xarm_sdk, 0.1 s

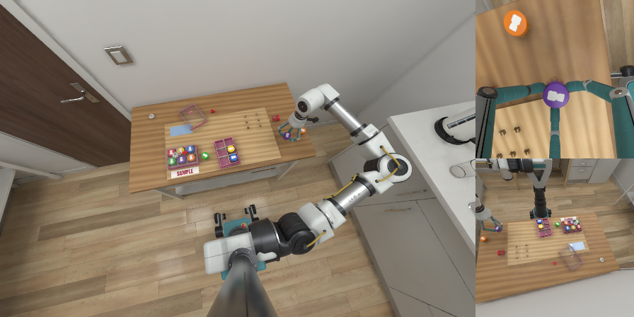R 527 -389 99, 6 -1 -100, -69 72 -5, 36, tips 0 -23 199, 22 13 199, -22 13 199. Base. Camera 147 -22 895, 35 -7 -93, -21 -98 -1
arm.set_servo_cartesian([527.2, -388.6, 99.1, -177.3, 2.0, -135.9])
arm.set_gripper_position(175)
arm.move_thumb(0.0, -22.7, 199.2)
arm.move_index(21.9, 12.8, 199.3)
arm.move_middle(-21.5, 12.9, 199.2)
base.move(0.0, 0.0, 0.0)

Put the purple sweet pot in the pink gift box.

arm.set_servo_cartesian([527.0, -329.5, 114.7, -169.2, 3.5, -116.8])
arm.set_gripper_position(102)
arm.move_thumb(0.0, -14.6, 197.1)
arm.move_index(9.3, 4.7, 195.3)
arm.move_middle(-9.7, 5.9, 195.4)
base.move(0.1, 0.0, 0.0)
